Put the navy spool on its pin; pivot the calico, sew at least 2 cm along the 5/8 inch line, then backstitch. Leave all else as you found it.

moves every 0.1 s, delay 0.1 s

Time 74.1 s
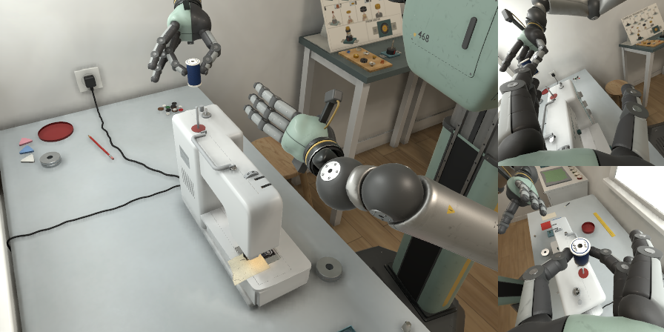C539 R472589446514551415401499483021t500479644i523579645m500518646r477579645e516570556 L518598419473507596588542522126t500576645i523426647m500426647r477426647e611613340

hold
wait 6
R501500501
hold
hold
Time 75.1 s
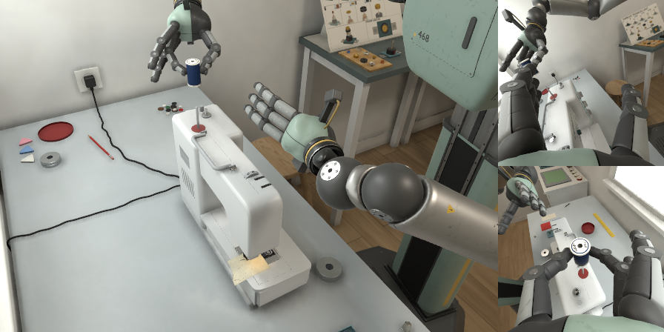C539 R472590446514551415401499483021t500479644i523579645m500518646r477579645e516570557 L518598419473507596588542522126t500576645i523426647m500426647r477426647e611613340

hold
R502502500
R502507501500499500500
R501514502
R501519502500499500500
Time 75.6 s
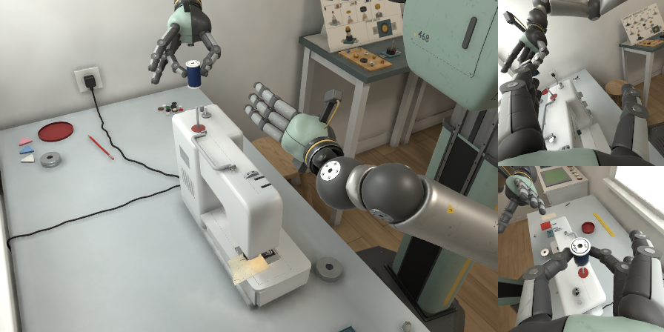C539 R472593446515551415402499482021t500479644i523579645m500518646r477579645e517572557 L518598419473507596588542522126t500576645i523426647m500426647r477426647e611613340

R501521501500499500500
R501518501500499500500
R502513501
R502508500
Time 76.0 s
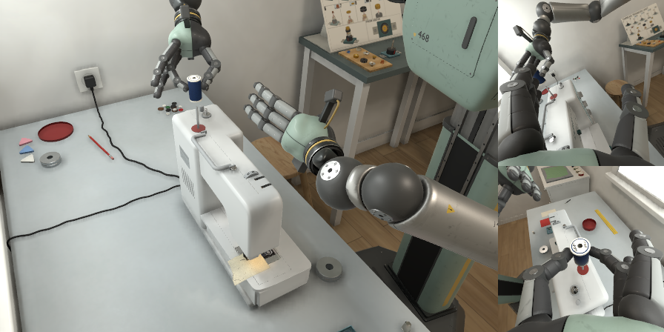C539 R471600447516551415402499481021t500479644i523579645m500518646r477579645e517575557 L518598419473507596588542522126t500576645i523426647m500426647r477426647e611613340

R502504500
hold
hold
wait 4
R501501500
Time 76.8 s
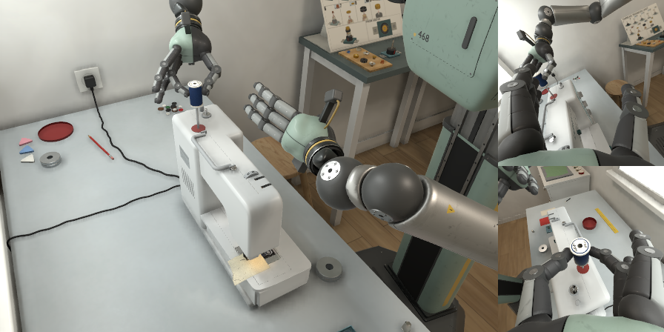C539 R472602447516551415402499481021t500479644i523579645m500518646r477579645e517576557 L518598419473507596588542522126t500576645i523426647m500426647r477426647e611613340

R501503499
R501504499
R501504500
R501503500
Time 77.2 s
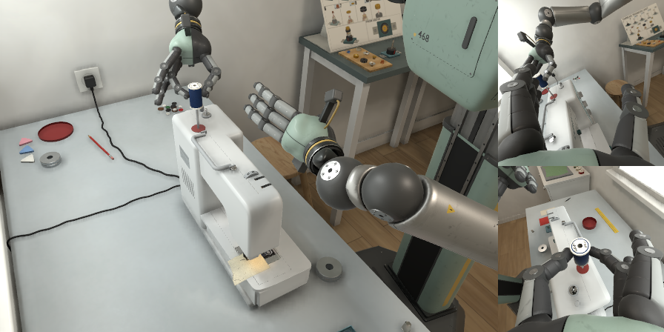C539 R471604446516551415402499481021t500479644i523579645m500518646r477579645e517576557 L518598419473507596588542522126t500576645i523426647m500426647r477426647e611613340

R502502500
hold
hold
hold
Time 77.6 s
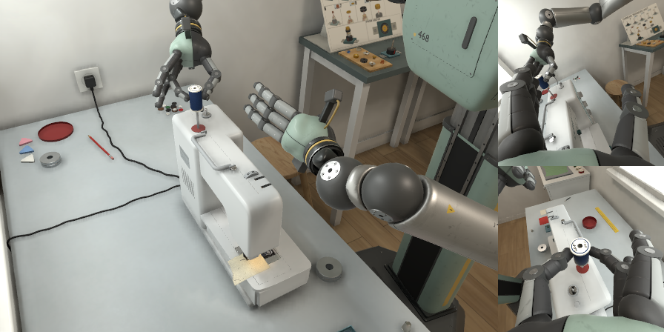C539 R472605446516551415402499481021t500479644i523579645m500518646r477579645e517577557 L518598419473507596588542522126t500576645i523426647m500426647r477426647e611613340

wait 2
R501504500
R501509500
R501514501
R501517501
R501518500
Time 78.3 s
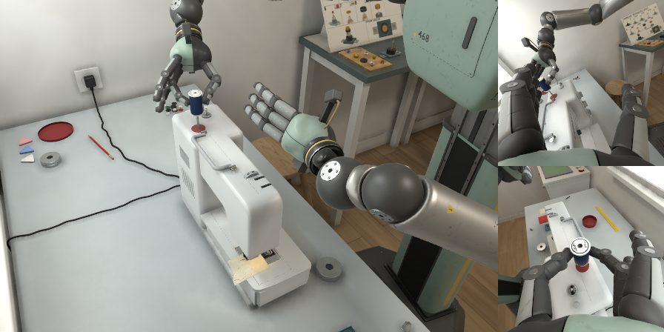C539 R471610446516551415402499481021t500479644i523579645m500518646r477579645e518579557 L518598419473507596588542522126t500576645i523426647m500426647r477426647e611613340

R502516500
R502511500
R502508500
R501506500
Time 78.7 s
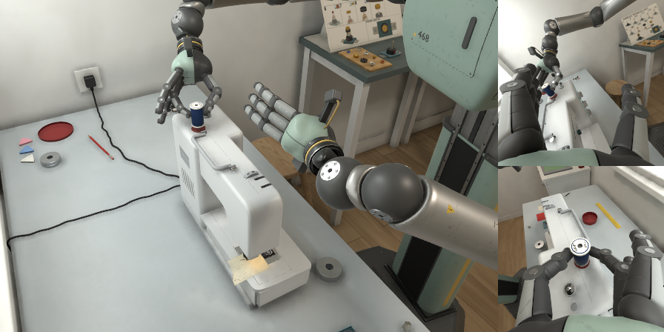C539 R472616446516551415402499481021t500479644i523579645m500518646r477579645e518581557 L518598419473507596588542522126t500576645i523426647m500426647r477426647e611613340

R501503500
R501501500e499497499
hold
hold
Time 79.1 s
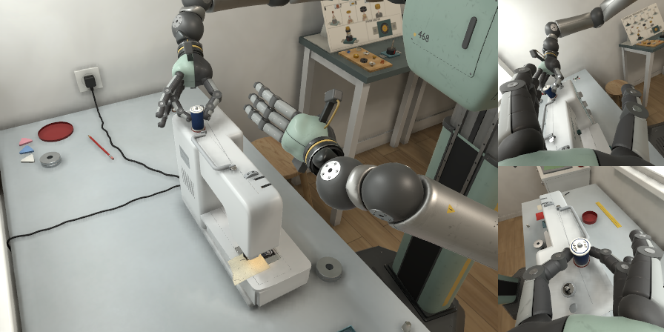C539 R471617446516550415402499481021t500479644i523579645m500518646r477579645e518581557 L518598419473507596588542522126t500576645i523426647m500426647r477426647e611613340

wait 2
Rt500510497m500484494
Rt500501500m500499500
Rt500499500m500501500
hold
Rt500499500
Rt500499500m500500499
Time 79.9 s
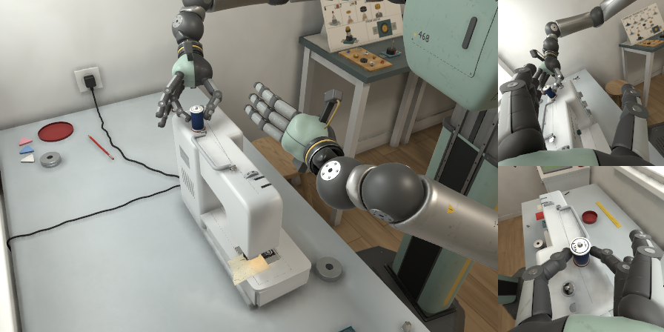C539 R471617446516551415402499481026t500477644i523579645m500521646r477579645e518581557 L518598419473507596588542522126t500576645i523426647m500426647r477426647e611613340

Rt500495500i500502499m500505500r500502499
Rt500491500i500512493m500509500r500512493
Ri500516490r500516490
Rt500496500i500516490r500516490
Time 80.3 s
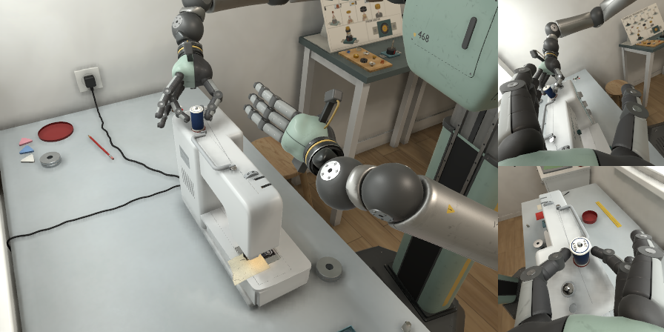C539 R471618446516551415402499481037t500472644i523585641m500526646r477585641e518581557 L518598419473507596588542522126t500576645i523426647m500426647r477426647e611613340

Ri500512492m500501501r500512492
Ri500508494r500508494
R501498502i500504496r500504496
R501496505
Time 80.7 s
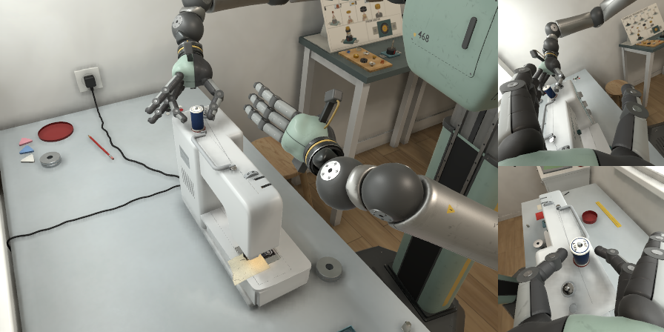C539 R471618446516551415402499481042t500469644i523600631m500529647r477600631e518581557 L518598419473507596588542522126t500576645i523426647m500426647r477426647e611613340

R500493510i500503497r500503497
R499488515
R498484519i500504496r500504496
R498482518i500504496r500504496
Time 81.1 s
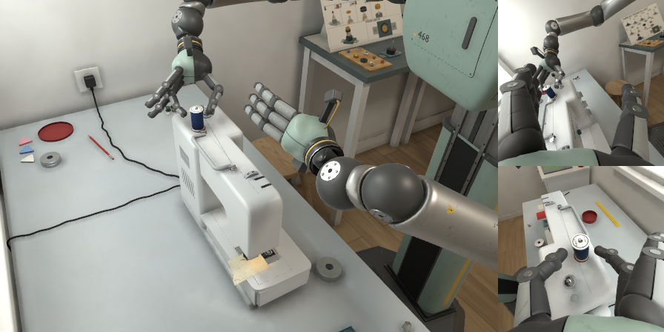C539 R471614451516551415402499481042t500469644i523600632m500529647r477600632e520579560 L518598419473507596588542522126t500576645i523426647m500426647r477426647e611613340

R498484514
R499488510i500504496r500504496
R500493505
R501497502
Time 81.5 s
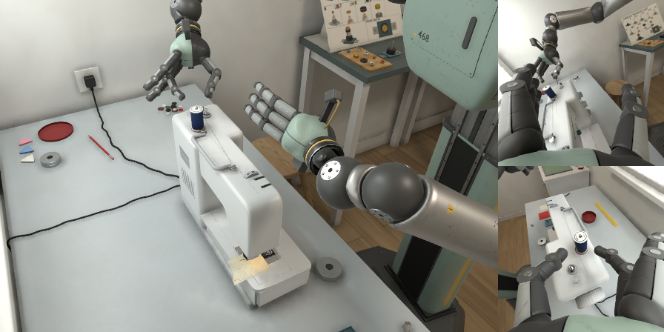C539 R469608457516551415402499481042t500469644i523599632m500529647r477599632e520576562 L518598419473507596588542522126t500576645i523426647m500426647r477426647e611613340

hold
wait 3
Rt500504502i500501500m500499501r500501500
Rt500518504i500485510m500500504r500485510
Rt500539501i500447524m500488507r500447524
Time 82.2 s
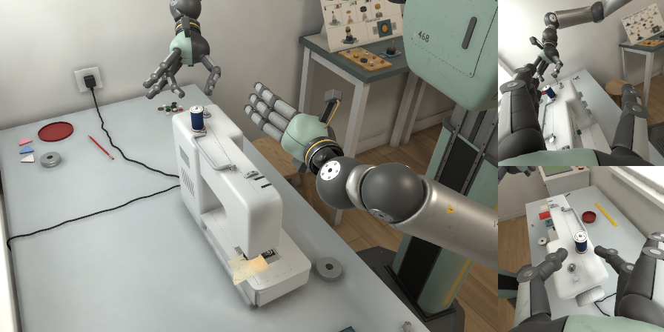C539 R469608457516551415402499481040t500471645i523599633m500529648r477599633e520576562 L518598419473507596588542522126t500576645i523426647m500426647r477426647e611613340

Rt500556490i500421522m500482507r500421522
Rt500554483m500486505
Rt500536484m500488501
hold
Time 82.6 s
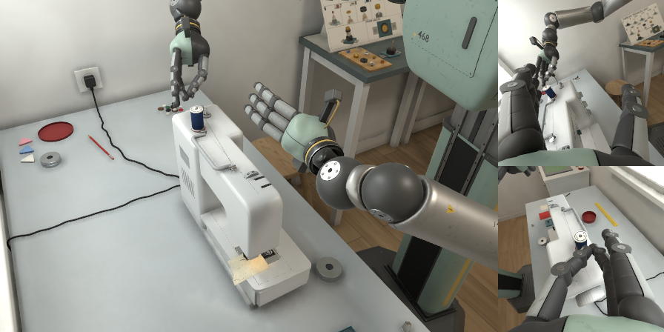C539 R469608457516551415402499481000t500517645i523526658m500527658r477526658e520576562 L518598419473507596588542522126t500576645i523426647m500426647r477426647e611613340

Rt500510493i500493498m500487499r500493498
Rt500504496i500488492m500477491r500488492
Rt500493499i500490475m500476474r500491475
Rt500488499i500494460m500480458r500494460
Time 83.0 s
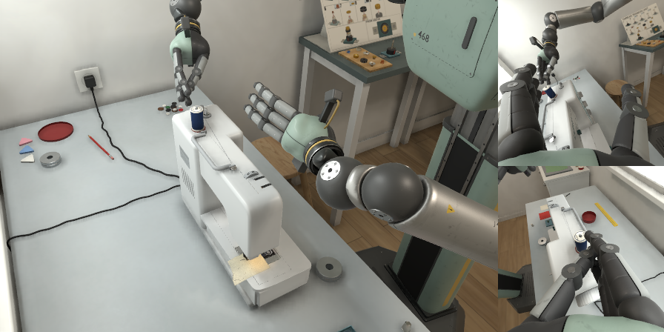C539 R469608457516551415402499481000t500517645i523508652m500525656r477508652e520576562 L518598419473507596588542522126t500576645i523426647m500426647r477426647e611613340

Rt500485500i500505462m500485459r500505461
Rt500481503i500508480m500484466r500508480
Rt500491500m500496484
Rt500494499i500504497m500503497r500504497
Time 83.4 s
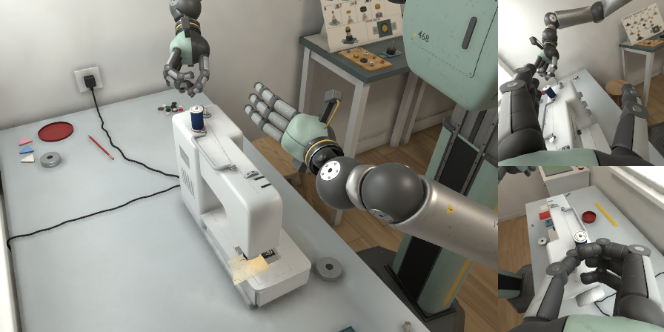C539 R469608457516551415402499481000t500502645i523508611m500511613r477508611e520576562 L518598419473507596588542522126t500576645i523426647m500426647r477426647e611613340

Rt500497500m500502497
R502498501499500502500t500498501m500500496 L501500498
R504498502497501505500t500499501i500501499m500499497 L500502493499499500500
R509499504493502511500t500500501 L499506485497497500500
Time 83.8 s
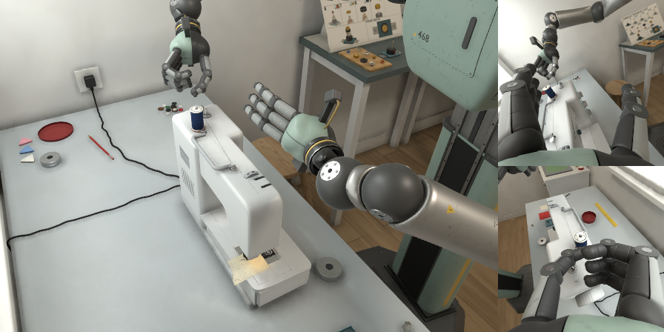C539 R470608457515550415402497481000t500499644i523511609m500513610r477511608e522577565 L517598418473507596588542522126t500576645i523426647m500426647r477426647e611613339

R517500506490504517500t500501501m500499499 L497510477496494500500
R527502506489505521500 L496514469494492500500
R537505504489506523500m500498499 L497518463493492498500
R544510501489507522500 L497523460493491496500
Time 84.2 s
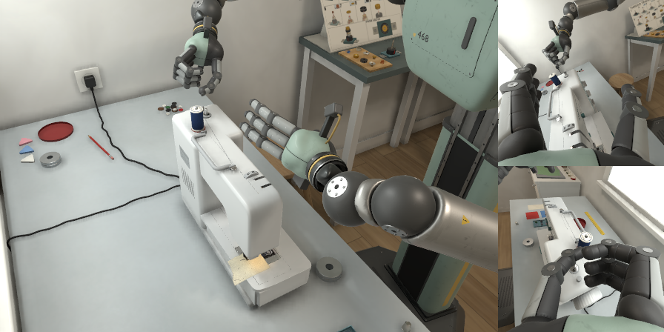C539 R478609459498539408406469489000t500499645i523511608m500512609r477511608e538581581 L515604407464514592586544527126t500576645i523426647m500426647r477426647e617609335

R549516497491508521500t500501500m500499500e536494529 L496527460493491495500
R550521492493509520500e526497519 L495530462493491494500
R549525488494511518500 L496532465493491492500
R545529484494513516500 L496535469494492491500
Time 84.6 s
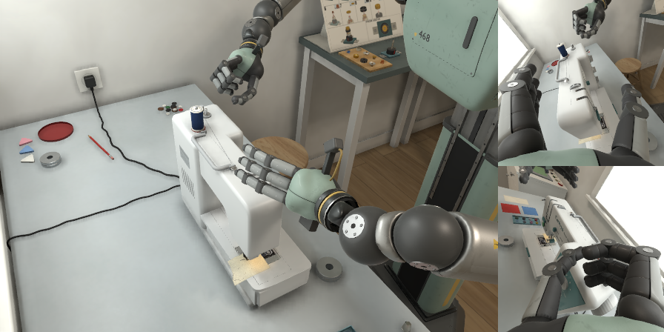C539 R501617456474522406421439508000t500500645i523511608m500511608r477511608e550581591 L513618388453528584585538535126t500576645i523426647m500426647r477426647e622606332

R540534479495515514500 L495537471495492490500
R530538475496516511500 L494538475496492490500
R521541471497517507500 L493539476497491489500
R512541468497517504500 L491541478497491489500
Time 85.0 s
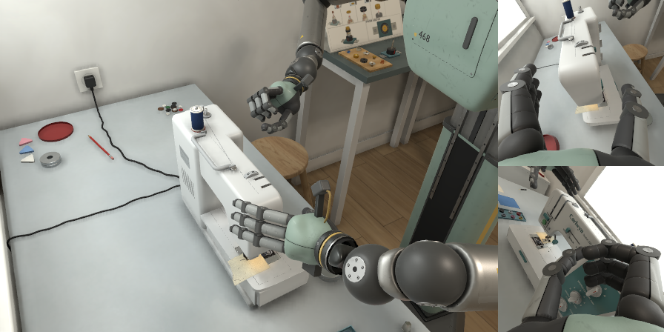C539 R513633446450510414436429529000t500500645i523511608m500511608r477511608e555608581 L510635376449540576586527544126t500576645i523426647m500426647r477426647e622606332

R506541466496517502500 L490542480497492489500
R502540465495517499500e526563439 L489541483498492489500
R500541464494517496500e528554434 L486542485499491488500
R499538466493516495500e530543435 L485539488499490487500
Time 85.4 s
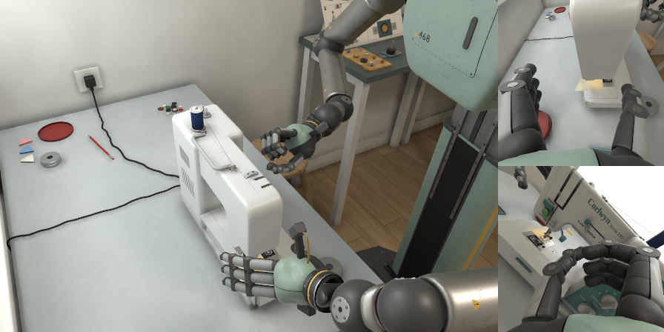C539 R513649433432505427444432547000t500500645i523511608m500511608r477511608e566635556 L505652368448550569584515552126t500576645i523426647m500426647r477426647e615608335

R501536470493515495500e531533439 L484533492499491488500
R503528477494512495500e526522450 L485524496499492490500
R504518485496508496500e518513466 L488515500499494492500
R503509493497504497500 L493507501499496495500
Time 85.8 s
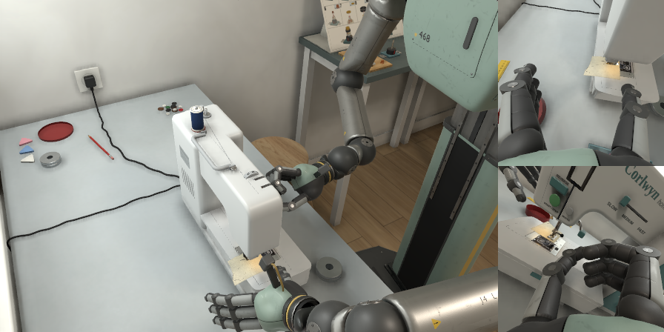C539 R513663421419505441450441563000t500500645i523511608m500511608r477511608e577646535 L499666364448558563578502562126t500576645i523426647m500426647r477426647e606609338

R502503498
hold
hold
hold
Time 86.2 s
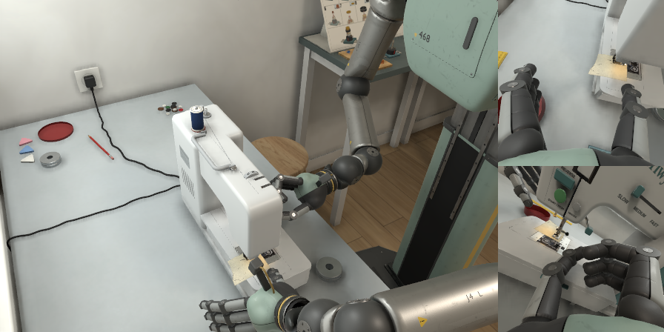C539 R514665420418505442450443565000t500500645i523511608m500511608r477511608e578646533 L497667364449560561577500564126t500576645i523426647m500426647r477426647e605609339

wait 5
R500499502 L501498502
L501498503
L501498502
hold
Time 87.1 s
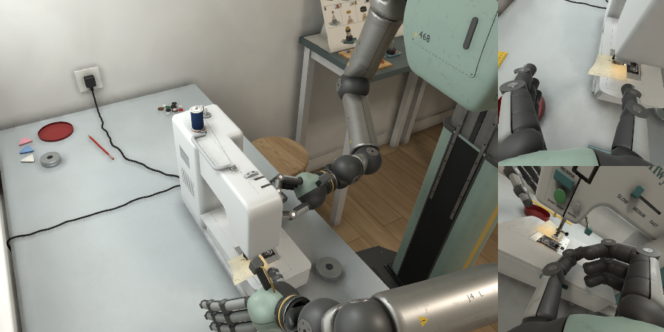C539 R514664420418505442450443565000t500500645i523511608m500511608r477511608e578646534 L497667365449560561577500564126t500576645i523426647m500426647r477426647e605609339

hold
R495500499 L500499502
R489501496
R482501492500501500500 L499500503
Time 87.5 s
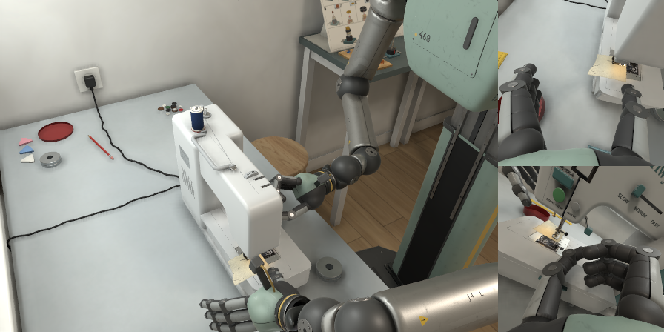C539 R511665419418505442450443565000t500500645i523511608m500511608r477511608e577646532 L497667365449560561577500564126t500576645i523426647m500426647r477426647e605609339

R478501489 L498500503
R477498489 L497501504
R480495491 L496501504
R489489496e488497496 L496501505
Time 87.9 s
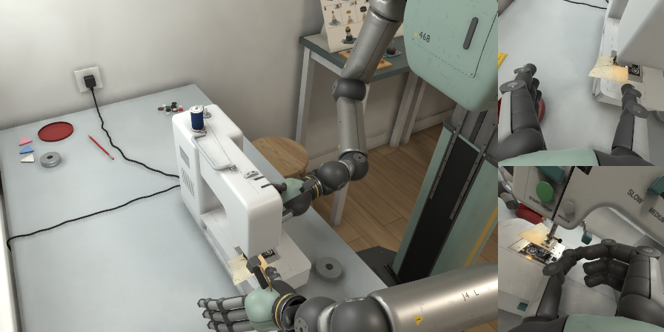C539 R502664414418505443451443566000t500500645i523511608m500511608r477511608e573646527 L496667366449560561577500564126t500576645i523426647m500426647r477426647e604609340

R496482500 L496501505
R500481502 L497501505
R501480501 L496501505
R502483499t500499501 L496501505
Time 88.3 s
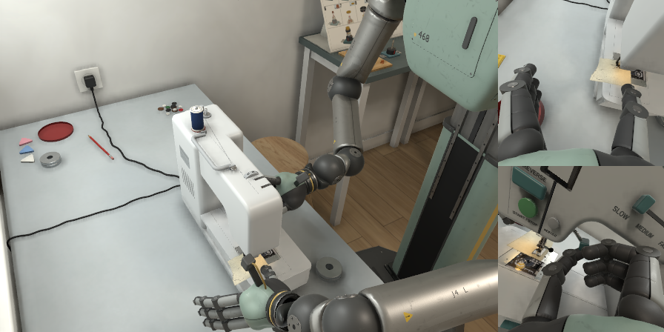C539 R500658415418506444451443566000t500501644i523511608m500511608r477511608e571645528 L493669368449560561577500564126t500576645i523426647m500426647r477426647e601610341

R503488498 L496501504
R503491498 L496502504
R503494498t500496502 L496502504
R503496498 L497502505
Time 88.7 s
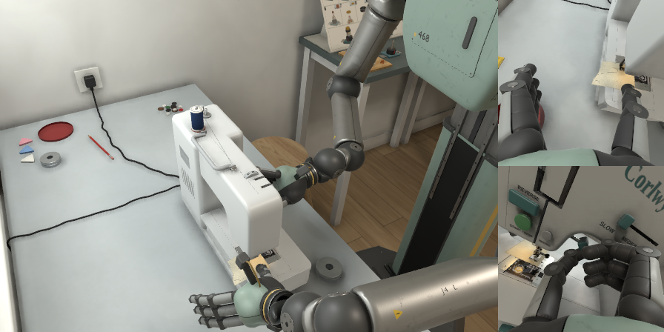C539 R500655415418506443451443566000t500503644i523511608m500511608r477511608e570645529 L491670369449560561577500564126t500576645i523426647m500426647r477426647e599610342

R503497498t500495502 L497501504
L496501504
Rt500498501 L496501504
R500499502t500501500 L496501505
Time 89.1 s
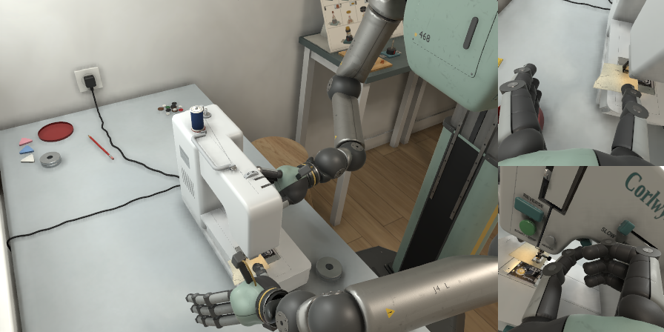C539 R501654414418505443451443566000t500498646i523511608m500511608r477511608e570645528 L490671370449560561577500564126t500576645i523426647m500426647r477426647e597610344

L497501505
R500498501 L497500504
L498500503
R501498501 L498501503
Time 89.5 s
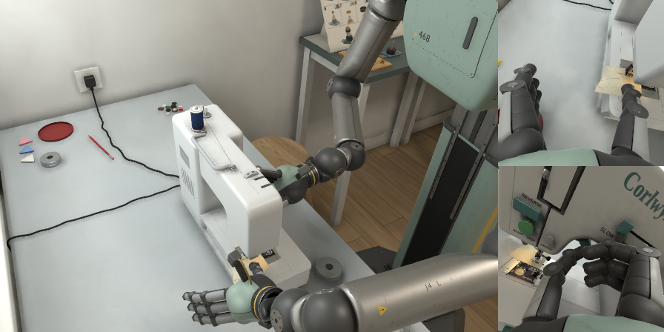C539 R500654414418505443451443566000t500500646i523511608m500511608r477511608e570645528 L488671372449560561577500564126t500576645i523426647m500426647r477426647e595610345

L498502504
L498501504
L499500504
R501498501 L499500504
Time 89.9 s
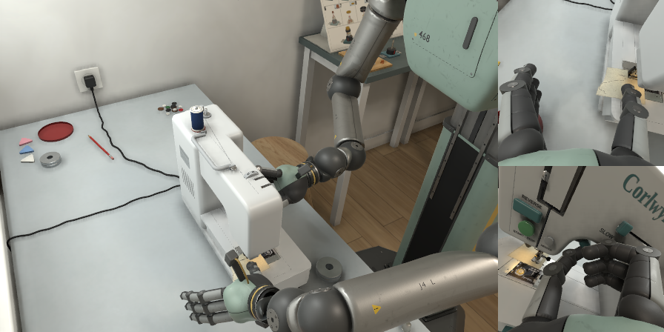C539 R500654414418505443451443566000t500500646i523511608m500511608r477511608e570645528 L487672373449560561577500564126t500576645i523426647m500426647r477426647e594610346

R502499502 L499500504
R507500505 L499501503
R513501508t500501499 L499501502
R514501509 L500500502
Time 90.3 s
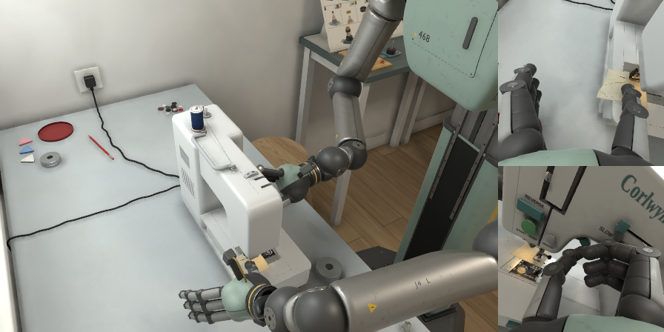C539 R504654416418505443451443566000t500500645i523511608m500511608r477511608e572645530 L486673374449560561577500564126t500576645i523426647m500426647r477426647e593611347

R512500508 L500499502
R506500505 L500499502
hold
Rt500499500
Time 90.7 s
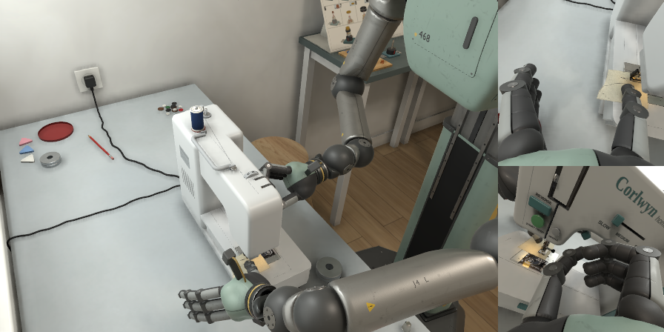C539 R506654418418505443451443566000t500501645i523511608m500511608r477511608e574645532 L486673374449560561577500564126t500576645i523426647m500426647r477426647e593611347

R501499501
hold
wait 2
L501500501
L501501501
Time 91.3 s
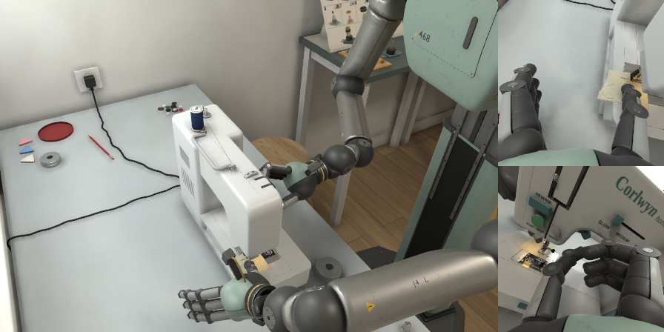C539 R506654418418505443451443566000t500500645i523511608m500511608r477511608e574645532 L486674374449560561577500564126t500576645i523426647m500426647r477426647e593611347

L502503501
L502503500
L504503499500498500500
L507503499500496500500
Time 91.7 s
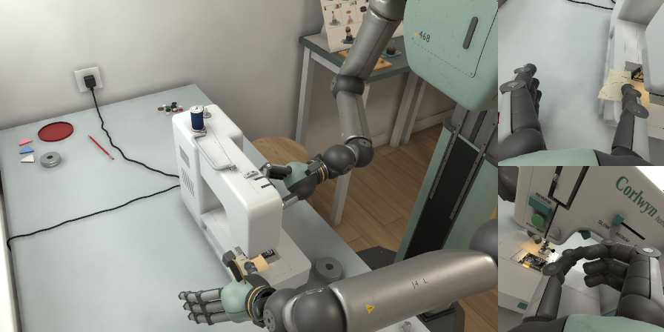C539 R506654418418505443451443566000t500500645i523511608m500511608r477511608e574645532 L486674374448560561576499565126t500576645i523426647m500426647r477426647e593611347

L510502498499495500500
L511502497499494501500
L511502498499493501500
L511502498498493500500
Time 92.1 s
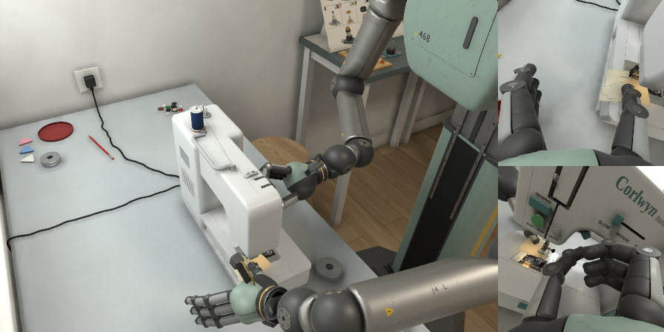C539 R506654418418505443451443566000t500500645i523511608m500511608r477511608e574645532 L489674372443560556570499572126t500576645i523426647m500426647r477426647e602615345

L511502499498493500500
L511502499499493501500
L512502499499493501500
L512502500499493501500
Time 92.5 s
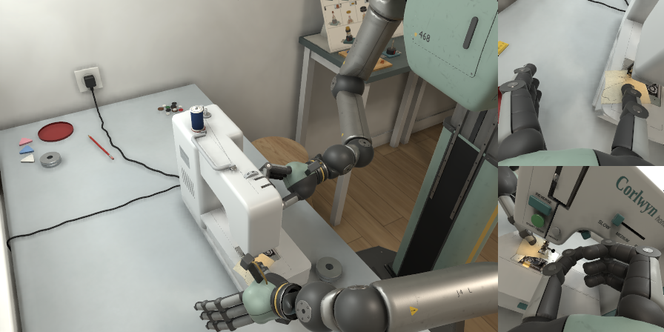C539 R506654418418505443451443566000t500500645i523511608m500511608r477511608e574645532 L493674371437560550562499579126t500576645i523426647m500426647r477426647e612619344

L512502501498493500500
L511502501498493500500
L511502502499493501500
L511502502499493501500
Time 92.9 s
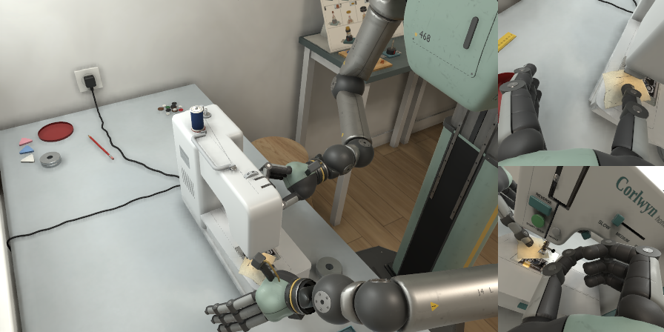C539 R506654418418505443451443566000t500500645i523511608m500511608r477511608e574645532 L498674371432560542552499586126t500576645i523426647m500426647r477426647e620621344

L511502503498493500500e518503499
L511502503498493500500
L511502504499492500500
L511502504499492500500
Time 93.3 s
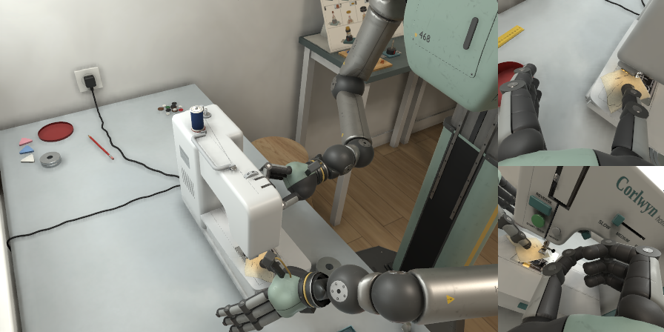C539 R506654417418505443451443566000t500500645i523511608m500511608r477511608e574646532 L502674372427560534542499591126t500576645i523426647m500426647r477426647e628623344

L511502505498493500500
L511502505498493500500
L510502506499492500500
L510502506499492500500t500499500
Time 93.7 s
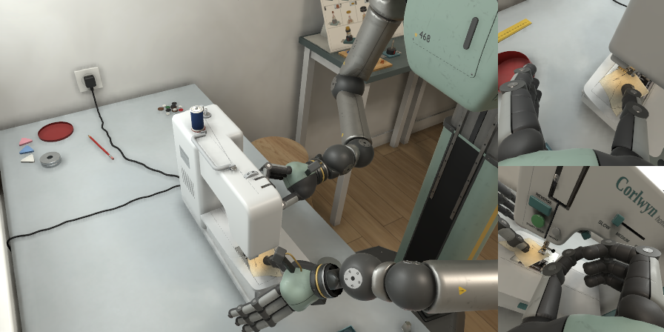C539 R506654417418505443451443566000t500500645i523511608m500511608r477511608e574646532 L505674373425560527532499595126t500576645i523426647m500426647r477426647e635624346

L510502507498492501500
L509502507498492500500
L509502508498492500500
L508502508498492500500
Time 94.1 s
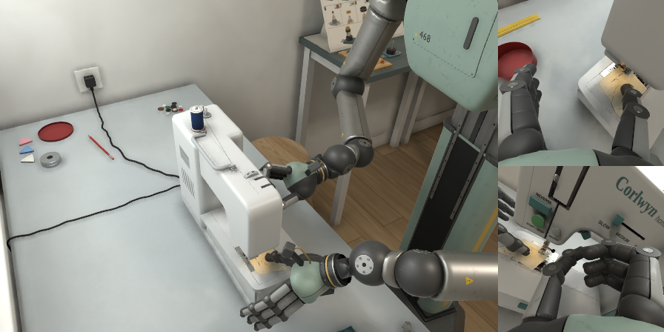C539 R506654418418505443451443566000t500500645i523511608m500511608r477511608e574646532 L508674375422560517521499598126t500575645i523426647m500426647r477426647e640627348

L507502506499494500500t500501500
L505502505499496500500
hold
hold
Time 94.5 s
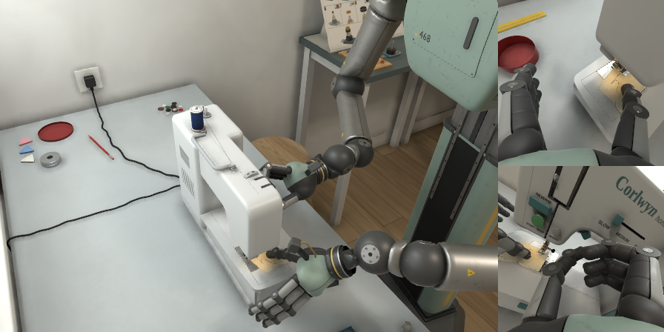C539 R506654418418505443451443566000t500500645i523511608m500511608r477511608e574646532 L510675377421560512514499599126t500575645i523426647m500426647r477426647e643628350

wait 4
L501501500
L500501500498502500500
L500501499t500500501
hold
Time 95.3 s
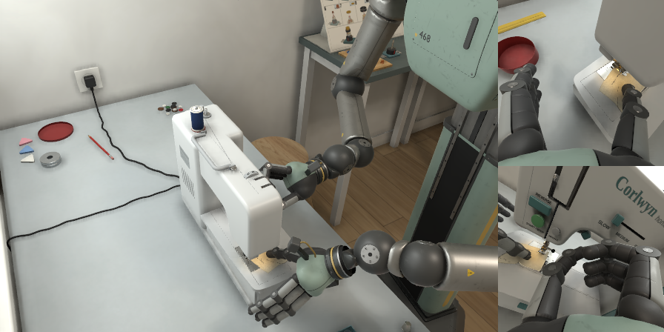C539 R506654418418505443451443566000t500500645i523511608m500511608r477511608e574646532 L510674376421559513516499599126t500577645i523426647m500426647r477426647e642628350

hold
L501502501t500498501
hold
Lt500498500
Lt500497500
hold
